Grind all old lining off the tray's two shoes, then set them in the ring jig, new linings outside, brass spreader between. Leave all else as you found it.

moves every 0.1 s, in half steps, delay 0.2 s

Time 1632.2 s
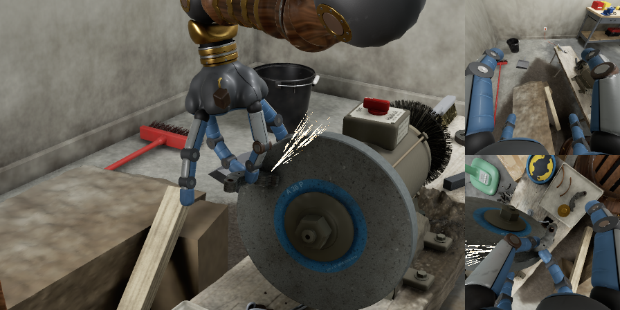C524 R503617505519597486432524570006t500481679i616500677m495507673r384500677e531529424 L369503582564550559572434478195t500610679i610500679m500390679r390500679e287536471

hold
hold
hold
hold
hold
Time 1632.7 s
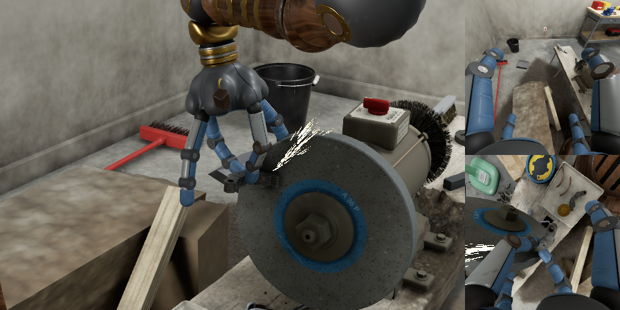C524 R503617505519597486433523570006t500481679i616500677m495507673r384500677e531529423 L369503582564550559572434478195t500610679i610500679m500390679r390500679e287536471

hold
Rt499521487m509482487
hold
hold
hold
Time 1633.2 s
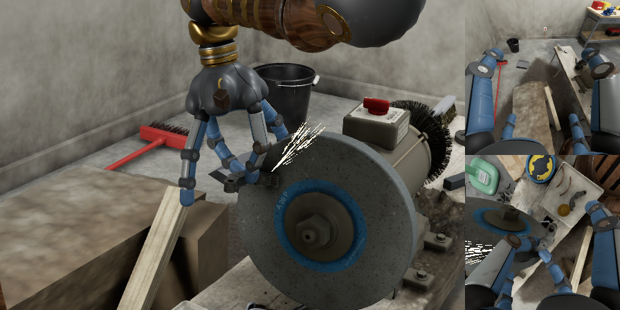C524 R503617505519597486433523570006t500481679i616500677m495507673r384500677e531529423 L369503582564550559572434478195t500610679i610500679m500390679r390500679e287536471

R499502506497496501500t499521487
Rt499521487m510482487
R501502507t499521487
Rt499521487
Rt499521487
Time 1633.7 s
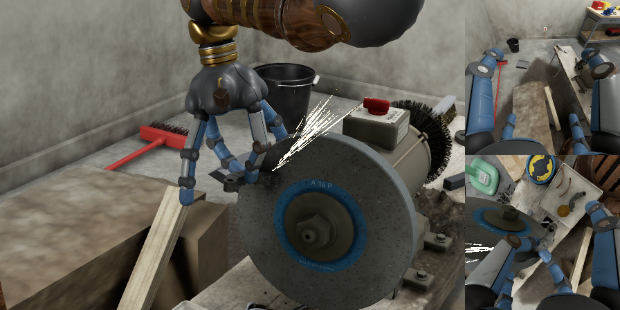C524 R503617505519597485432524569006t500481679i616500677m495507673r384500677e531529424 L369503582564550559572434478195t500610679i610500679m500390679r390500679e287536471

Rt499521487
Rt498521487
Rt498521487
Rt498521487
Rt499521487m511482487
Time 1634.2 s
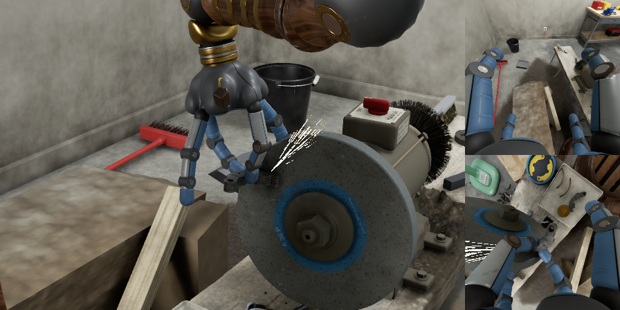C524 R503617505519597485432524569006t500481679i616500677m495507673r384500677e531529424 L369503582564550559572434478195t500610679i610500679m500390679r390500679e287536471

Rt498521487
Rt498521487
R501502507502498501500t498521487
R501502507503498499500t498521487
Rt498521487
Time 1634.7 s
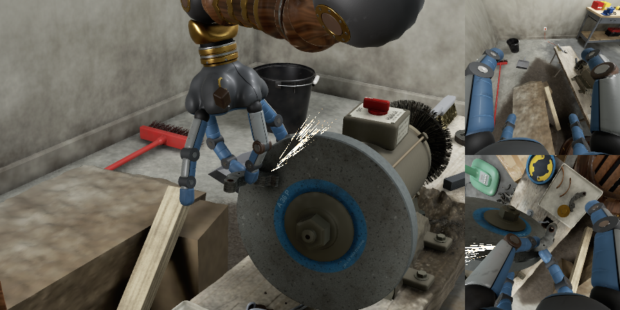C524 R503617505519597485432524570006t500481679i616500677m495507673r384500677e531529424 L369503582564550559572434478195t500610679i610500679m500390679r390500679e287536471

Rt498521487
Rt498521487m512482487
Rt498521487
Rt498521487
Rt498521487
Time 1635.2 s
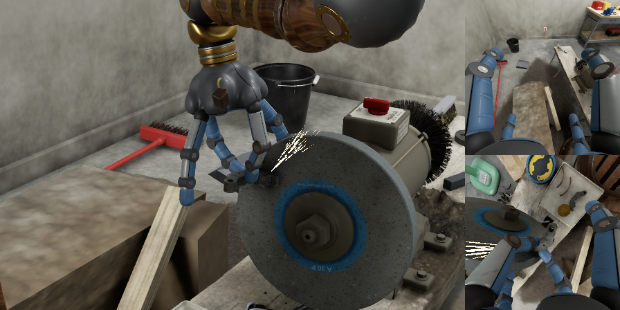C524 R503617505520597486433524570006t500481679i616500677m495507673r384500677e531529424 L369503582564550559572434478195t500610679i610500679m500390679r390500679e287536471

Rt498521487
Rt498521487
Rt498521487
Rt498521487
Rt498521487m513482487
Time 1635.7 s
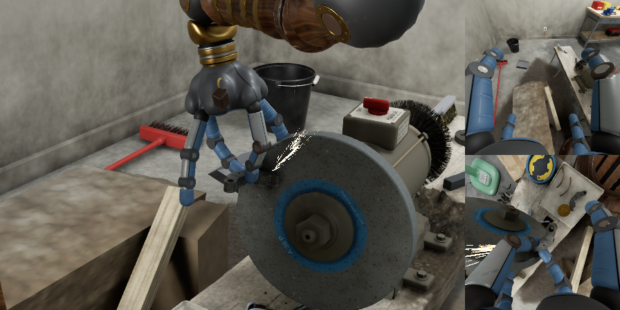C524 R503617505520597486433524570006t500481679i616500677m495507673r384500677e531529424 L369503582564550559572434478195t500610679i610500679m500390679r390500679e287536471

R500502504t498521487
R496502498503496499500t498521487
R491502490505496498500t498521487
R484496491t498521487
R476488500t497521487m508482487
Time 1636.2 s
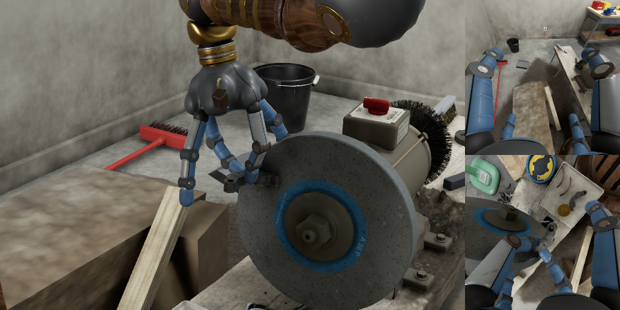C524 R502617504521597488432523570007t500481679i616500677m498508674r384500677e531529422 L369503582564550559572434478195t500610679i610500679m500390679r390500679e287536471

R481488504500500500500t498520488m504481487
R492496503t498520488m500480487
Rt498519488m497480486
Rt498519488
Rt499519489m497479486
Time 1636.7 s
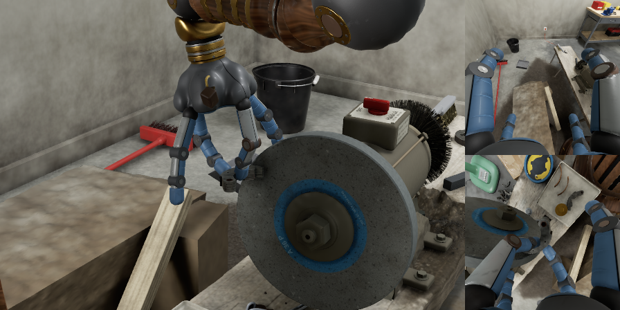C524 R499615504521597489432522570007t500482679i616500677m505509674r384500677e530529422 L369503582564550559572434478195t500610679i610500679m500390679r390500679e287536471

Rt499519489m496479486
hold
hold
Rt499519488m495479485
hold
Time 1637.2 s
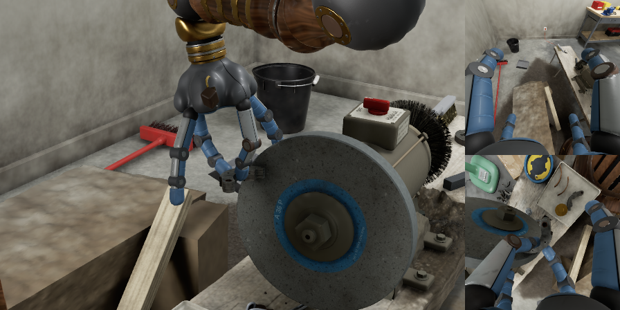C524 R499615503521597489432522570007t500482679i616500677m504509674r384500677e530529422 L369503582564550559572434478195t500610679i610500679m500390679r390500679e287536471

R491484500
R477452497e510490491
R470432489501488503500m494479485e525476487
R471432476502464510500e551452474
R478440466502442514500
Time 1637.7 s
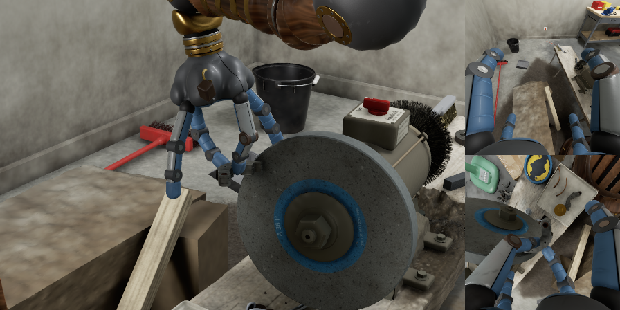C524 R496608503520597490431522569007t500482679i616500677m503509674r384500677e532528421 L369503582564550559572434478195t500610679i610500679m500390679r390500679e287536471

R484450462503432517500
R487456461506428516500e550430426
R485456460509426515500t501519489m494479485e514456390
R486464468509440510500e492476394
R492484483505470504500e495484437
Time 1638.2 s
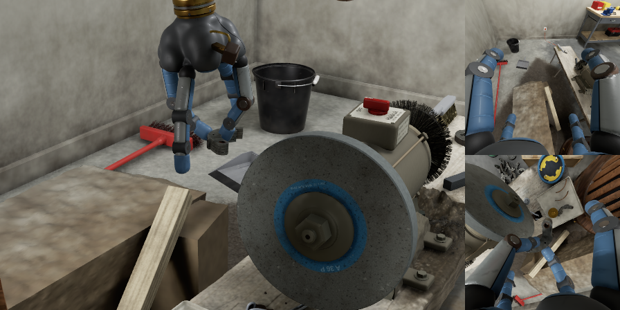C524 R490592492508600506401507513007t500482679i616500677m501509674r384500677e545512407 L370503582564550559572434478195t500610679i610500679m500390679r390500679e287536471

R498498499t501519488m494479484e501490474
Rt502519488
Rt502519488m494479485
Rt502519488
R497500501500500500500t502519488
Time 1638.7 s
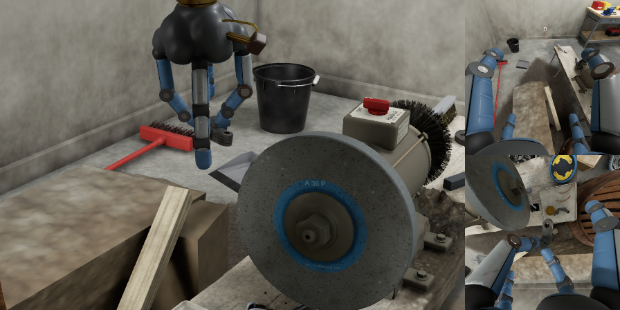C524 R490590490505599509400505500007t500482679i616500677m500509674r384500677e544511401 L369503582564550559572434478195t500610679i610500679m500390679r390500679e287536471

Rt502519488
Rt502519488m494479485
Rt502519488
Rt502519488
Rt502519488
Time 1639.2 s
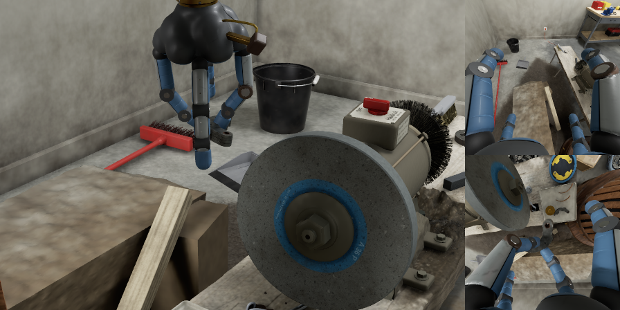C524 R489590490505599509400505500007t500482679i616500677m498508674r384500677e544511400 L369503582564550559572434478195t500610679i610500679m500390679r390500679e287536471

Rt502519489
Rt502519489
Rt502519489
Rt502519488
Rt502519488
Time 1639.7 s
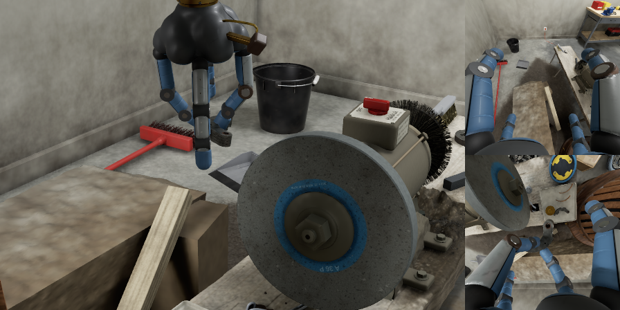C524 R489590490505599509400505500007t500482679i616500677m497508674r384500677e544511400 L369503582564550559572434478195t500610679i610500679m500390679r390500679e287536471

R510498517495512502500t502519488
R535492550485538509500t502519489
R558486576476558514500t502519489
R571484586472562514500t502519489e469552569
R581490580474552510500t502519488e501516577
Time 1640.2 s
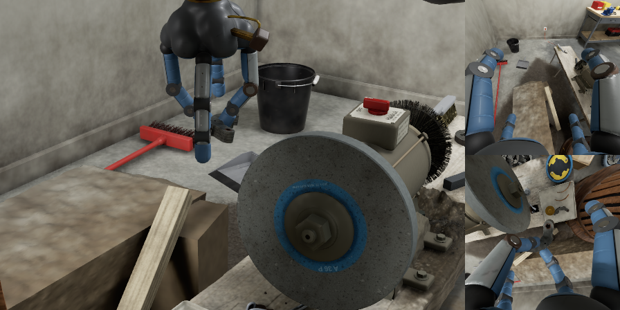C524 R496588499500600498403500524007t500482679i616500677m496508674r384500677e539519407 L369503582564550559572434478195t500610679i610500679m500390679r390500679e287536471

R589498566482530505500t502519488e537472565
R598504555490512502500t502519489m498480486e545458546
R603506548493504501500t502519489
R604508546495500502500t502519489
R603508548495498502500t502519488
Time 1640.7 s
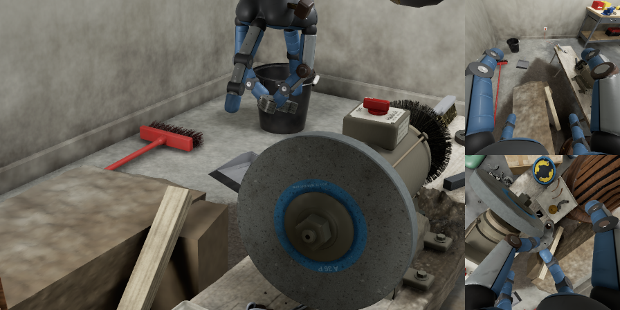C524 R518587514490598483413500549006t500482679i616500677m496508674r384500677e544516426 L370503582564550559572434478195t500610679i610500679m500390679r390500679e287536471

R598512546495500502500t502519488m498479485e516478542
R583520539496500500500t502519488e507490538
R558528528t502519488e501496527
R527534514499500497500t502519489
R504532511t502519489
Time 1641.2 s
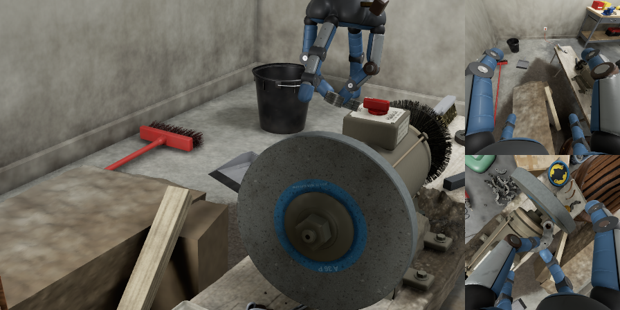C524 R545591525486596477413499549006t500482679i616500677m496508674r384500677e548511440 L369503582564550559572434478195t500610679i610500679m500390679r390500679e287536471

R496520520t502519489
R499506528t502519488
R506500531t502519488
R512500532t502519488
R520502529t502519488
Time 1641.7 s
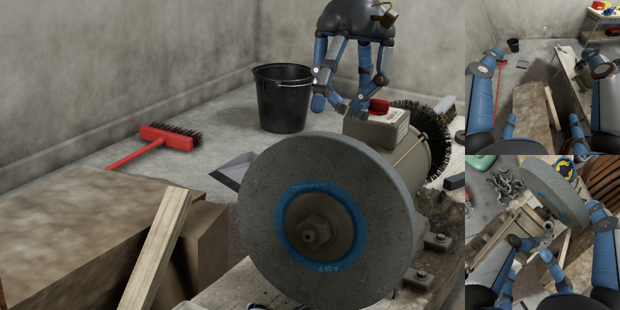C524 R546595530487596477413500549006t500482679i616500677m496508674r394499681e547511446 L369503582564550559572434478195t500610679i610500679m500390679r390500679e287536471

R524502524t502519489
R524498515t502519489
R519484506t502519488
R513466501501500498500t502519488
R516464489t502519488
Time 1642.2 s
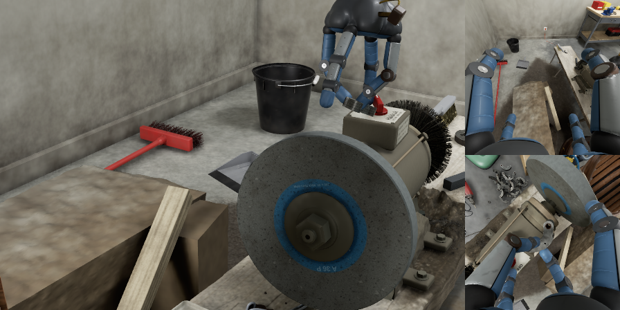C524 R551595535487596477413500549006t500482679i616500677m496508674r388501678e549508450 L369503582564550559572434478195t500610679i610500679m500390679r390500679e287536471

R534482472t502519488
R541498468t502519489
R523502482t502519489
R503502497t502519489
Rt502519488
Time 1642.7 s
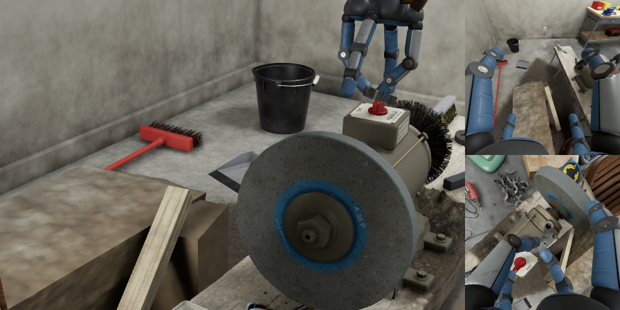C524 R559589529488597478413500549006t500482679i616500677m496508674r385500677e552505445 L369503582564550559572434478195t500610679i610500679m500390679r390500679e287536471

Rt502519488
Rt502519488
R499500502t502519488
Rt502519489
Rt502519489
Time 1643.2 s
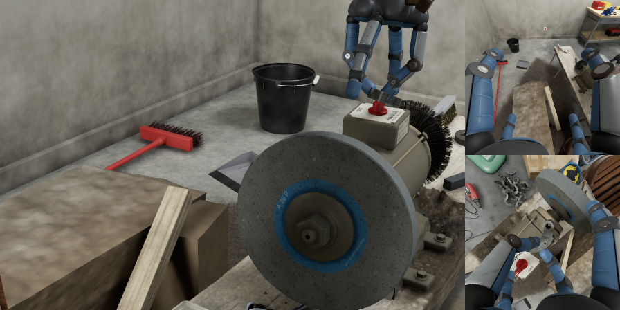C524 R559589529488597478413500549006t500482679i616500677m496508674r385500677e552505445 L369503582564550559572434478195t500610679i610500679m500390679r390500679e287536471

Rt502519489
Rt502519488
Rt502519488m499479485
Rt502519488
R499512502t502519489
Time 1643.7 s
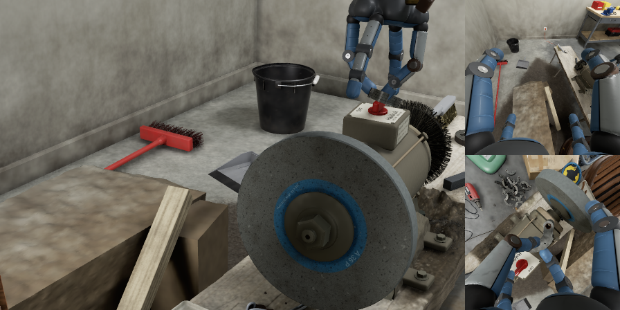C524 R559589529488597478413500549006t500482679i616500677m496508674r385500677e552505445 L369503582564550559572434478195t500610679i610500679m500390679r390500679e287536471

R499528502t502519489
R495532507t502519489
R492524514t502519488
R487512518t502519488
R484504521t502519488
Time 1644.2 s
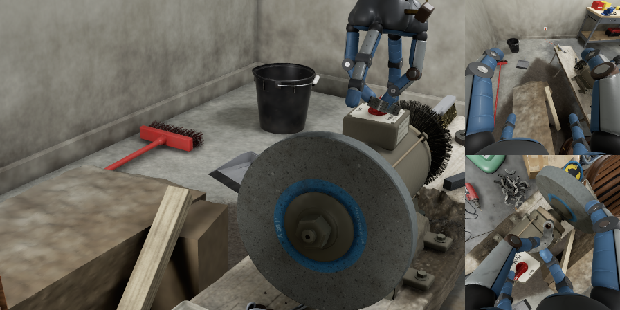C524 R559595530487597477413500549006t500482679i616500677m496508674r385500677e550507447 L369503582564550559572434478195t500610679i610500679m500390679r390500679e287536471

R480500522t502519489
R474500519t502519489
R468502514t502519489
R465502511t502519489
R464498506t502519488
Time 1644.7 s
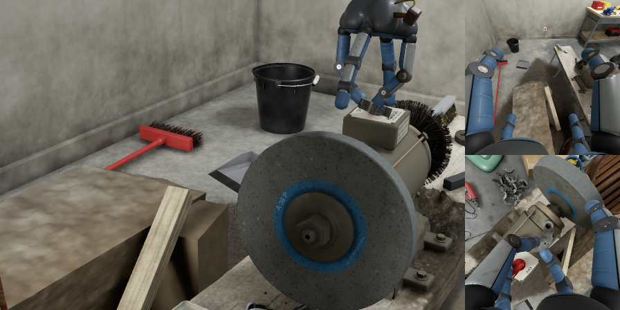C524 R555595533488597477414501551006t500482679i616500677m496508674r387489678e549508450 L370503582564550559572434478195t500610679i610500679m500390679r390500679e287536471

R469494501t502519488
R483478499t502519488
R497458501t502519489e509492491
R505460502t502519489
R503482503t502519489
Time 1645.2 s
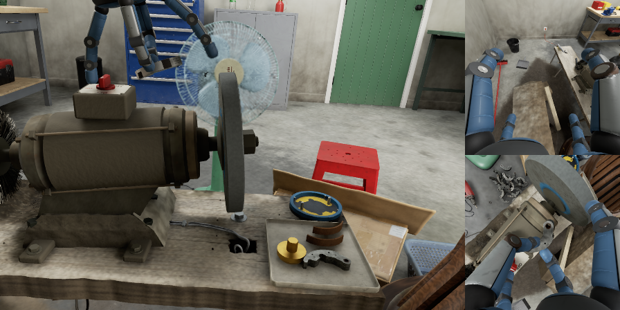C523 R464523417525597502506501400006t500482679i616500677m496508674r384500677e536439464 L521435240416550522479434572195t500610679i610500679m500390679r390500679e659467231

Rt502519489
Rt502519488
Rt502519488
Rt502519488
R515498490t502519489
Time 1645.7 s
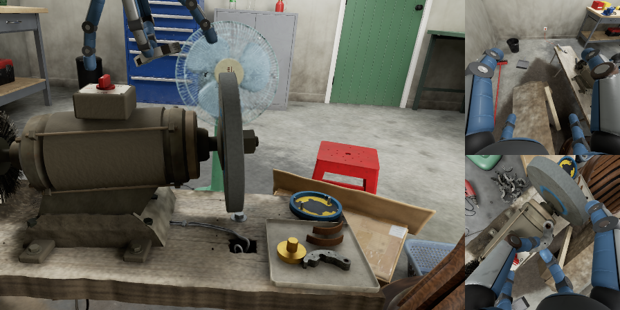C523 R463520418526597502506500400006t500482679i616500677m496508674r384500677e536438464 L521435240416550522480434572195t500610679i610500679m500390679r390500679e659467231

R562496466499500503500t502519489
R605496445500500507500t502519489
R623496436499500510500t502519489
R622494434500500507500t502519488
R620496435499500506500t502519488
